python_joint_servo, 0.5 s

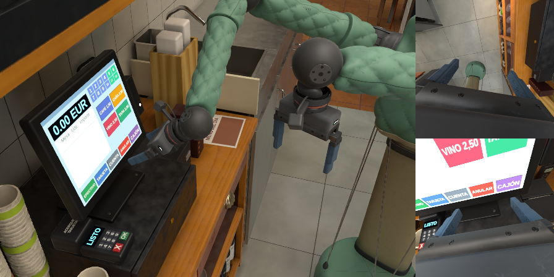R joints -56 144 38 84 -113 79 -68, 969 -505 283, 33 -74 -59, -91 -41 0, 110. L joints 116 13 -99 63 -66 99 -130, 910 -37 482, 0 0 -100, 0 -100 0, 110. Torso joints 886. Camera 1538 277 1035, -59 -54 -60, -67 74 -1
right.servo_j([-0.978, 2.513, 0.659, 1.471, -1.967, 1.382, -1.180])
right.gripper.move(0.110)
left.servo_j([2.032, 0.219, -1.728, 1.103, -1.153, 1.720, -2.260])
left.gripper.move(0.110)
torso.move(0.886)

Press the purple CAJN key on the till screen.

right.servo_j([-0.986, 2.505, 0.647, 1.438, -1.971, 1.352, -1.204])
